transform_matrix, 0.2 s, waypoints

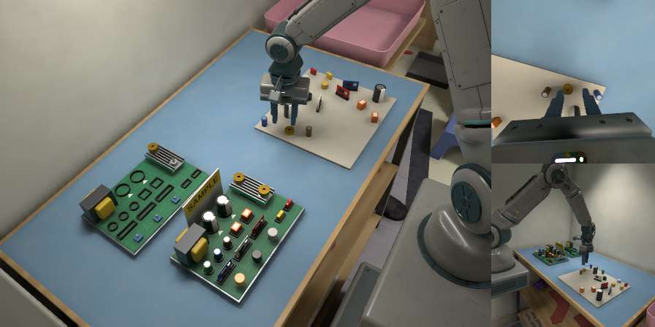R 525 -160 64, 1 -1 -100, 94 34 1, 36. Base. Camera 164 503 774, 39 -52 -76, -84 -54 -6
matrix: -0.337 0.941 0.008 0.525 0.941 0.337 -0.005 -0.160 -0.008 0.006 -1.000 0.064; gripper: 0.036
base: 0.000 0.000 0.000

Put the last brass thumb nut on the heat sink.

matrix: -0.475 0.880 0.005 0.518 0.880 0.475 -0.007 -0.169 -0.008 0.001 -1.000 0.050
